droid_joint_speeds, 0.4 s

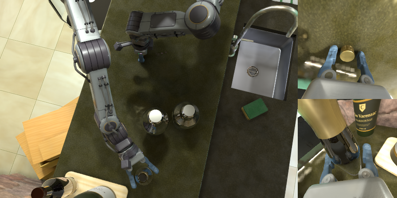R joints 87 -6 -15 48 -19 32 0, 651 -156 97, 89 29 -35, 31 -95 0, 72. L joints 84 -20 63 100 66 9 101, 184 -52 20, -1 0 -100, -95 30 1, 48. Torso joints 786. Base. Camera 615 -120 1053, -22 4 -97, 25 97 -1

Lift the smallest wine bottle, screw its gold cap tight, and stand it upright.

[0.00, 0.00, 0.00, 0.00, 0.00, 0.00, 0.00, 0.56, -0.02, 0.01, 0.01, -0.01, 0.02, 0.01, -0.01, 0.89, 0.000, 0.000, 0.000, 0.000]
